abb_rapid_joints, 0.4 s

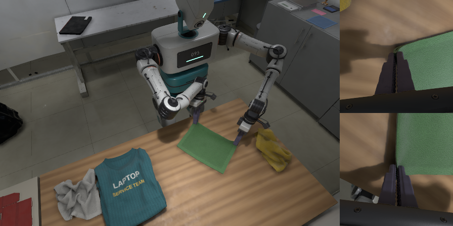R joints 80 5 -111 123 -117 96 94, 285 -46 845, 26 -20 -94, 43 -85 30, 4. L joints 89 30 -113 88 95 -49 -96, 519 81 846, 11 -29 -95, 46 -83 30, 4. Torso joints 397. Base. Camera 870 -481 1835, -57 26 -78, 44 90 -3
T_ROB_R: MoveAbsJ [80.1,5.3,-111.1,122.8,-117.4,95.6,94.2], vmax, fine, tool0;
T_ROB_R: g_MoveTo 4.3;
T_ROB_L: MoveAbsJ [89.5,29.7,-113.1,87.6,95.2,-49.2,-96.1], vmax, fine, tool0;
T_ROB_L: g_MoveTo 4.3;
Set_torso [397.2];
Set_base [0.0,0.0,0.0];

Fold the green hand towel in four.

T_ROB_R: MoveAbsJ [76.6,1.1,-112.4,118.7,-119.7,94.0,95.5], vmax, fine, tool0;
T_ROB_R: g_MoveTo 0.0;
T_ROB_L: MoveAbsJ [88.0,32.8,-114.9,89.7,93.4,-48.1,-96.8], vmax, fine, tool0;
T_ROB_L: g_MoveTo 0.0;
Set_torso [404.0];
